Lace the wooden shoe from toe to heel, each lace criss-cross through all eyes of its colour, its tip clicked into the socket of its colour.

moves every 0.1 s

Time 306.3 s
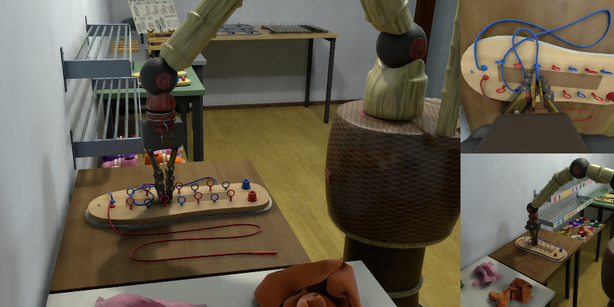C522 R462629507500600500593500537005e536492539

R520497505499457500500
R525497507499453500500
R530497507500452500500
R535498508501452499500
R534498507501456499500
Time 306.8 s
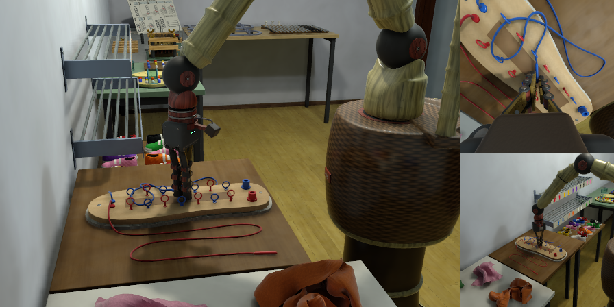C522 R474628509499600500539500592005e543485540

R528498505500463499500
R522499504500473499500
R518501503500484499500
R512501503500492500500
hold
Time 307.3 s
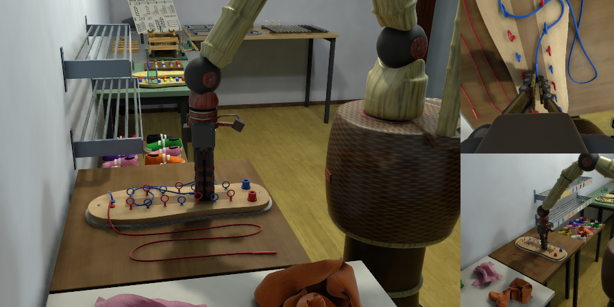C522 R485629511500600500497500600005e547481541

hold
hold
hold
R501499501499500500510
hold
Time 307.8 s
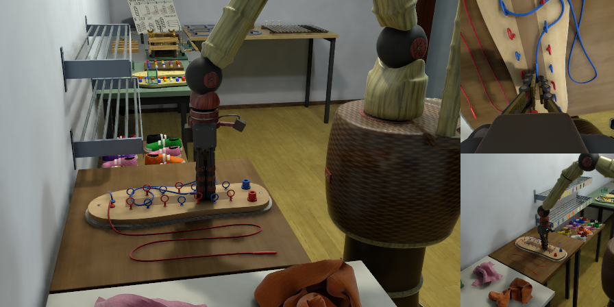C522 R485629511500600500497500600005e548481541

R501498501
hold
hold
hold
R500498501
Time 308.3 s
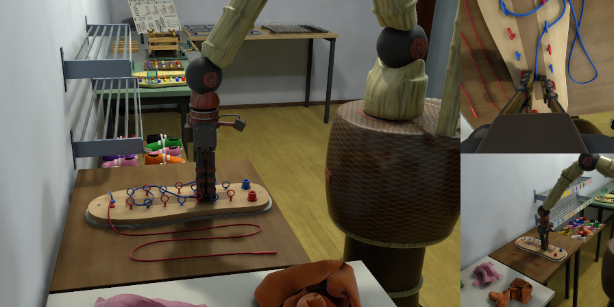C522 R485629511500600500497500600016e548481541

R495496500
R487494500
R477495500
R471497500
R474498500
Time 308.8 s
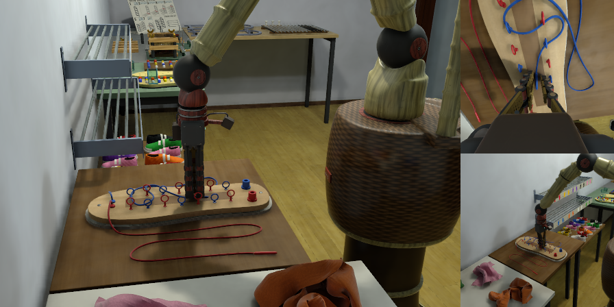C522 R477628511500600500497500600016e544484541

R481498500
R491497500
hold
hold
hold
